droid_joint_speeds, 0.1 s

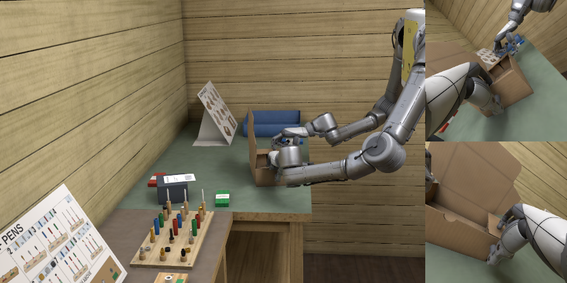R joints 2 27 -39 99 -37 -37 73, 581 -185 63, 48 8 -87, 88 3 48, 28, tips 15 20 122, 17 81 123, 7 47 80, -11 43 71. L joints 24 28 -43 69 -70 34 88, 593 40 43, 24 -40 -89, -26 85 -45, 1, tips 18 -39 119, 19 -62 124, 7 -49 67, -11 -46 61. Torso joints 915. Base. Camera 500 1900 720, 17 -95 -27, -99 -16 -5

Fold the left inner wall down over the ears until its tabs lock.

[0.00, 0.00, 0.00, 0.01, 0.01, 0.00, 0.00, 0.88, 0.000, 0.000, 0.000, 0.000, 0.000, 0.000, 0.000, 0.000, 0.000, 0.000, 0.000, 0.000, 0.43, 0.22, -0.53, 0.06, -0.50, -0.09, 0.96, 1.00, 0.001, -0.013, -0.003, 0.000, 0.000, 0.000, 0.000, 0.000, 0.000, 0.000, 0.000, 0.000, -0.002, 0.000, 0.000, 0.00]
